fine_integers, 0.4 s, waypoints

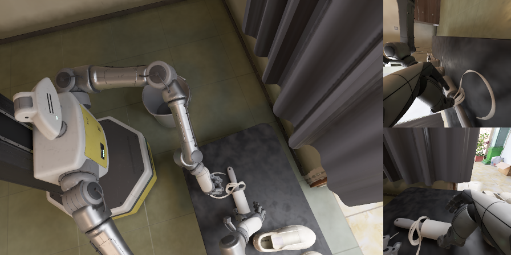R 650 -417 389, 5 57 -82, 100 -9 0, 70, tips 12 8 134, 24 94 135, 6 94 135, -11 95 131. L 579 -295 369, 72 -10 -69, 14 99 0, 11, tips 15 -31 134, 16 -70 135, 7 -47 81, -11 -43 71. Camera 456 -453 1488, 6 38 -92, 96 -27 -5
64950,-41653,38907,-19612,-17977,-6200,7023,1156,777,13407,2447,9430,13533,645,9411,13530,-1128,9498,13133,57935,-29534,36921,1694,23217,-705,1148,1528,-3078,13436,1623,-6960,13519,688,-4732,8064,-1116,-4299,7123

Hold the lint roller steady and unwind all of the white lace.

65066,-39518,33328,-19611,-17973,-6196,7064,1145,805,13402,2457,9373,13528,643,9428,13532,-1131,9480,13133,62103,-30047,31514,1666,23177,-727,1156,1523,-3078,13413,1583,-7021,13525,630,-4716,8046,-1118,-4298,7132
